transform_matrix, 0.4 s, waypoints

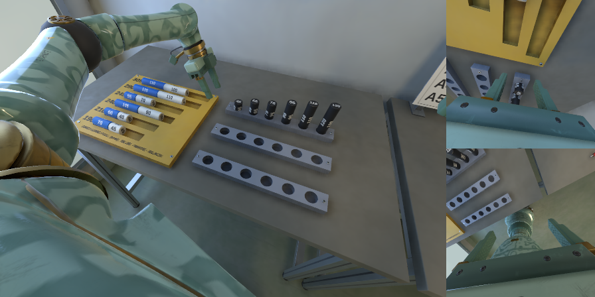R 399 -100 354, 0 0 -100, 0 -100 0, 110. L 569 422 80, 10 -38 -92, 97 25 0, 56. Base. Head 38 52. Camera 144 46 471, 49 38 -79, 61 -79 0
right matrix: 1.000 0.000 -0.001 0.399 0.000 -1.000 0.000 -0.100 -0.001 0.000 -1.000 0.354; gripper: 0.110
left matrix: -0.232 0.968 0.099 0.569 0.891 0.253 -0.378 0.422 -0.391 0.001 -0.921 0.080; gripper: 0.056
base: 0.000 0.000 0.000
head: 0.661 0.906

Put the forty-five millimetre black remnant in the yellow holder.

left matrix: -0.178 0.968 0.178 0.592 0.699 0.251 -0.670 0.370 -0.693 0.005 -0.721 0.063
head: 0.660 0.906
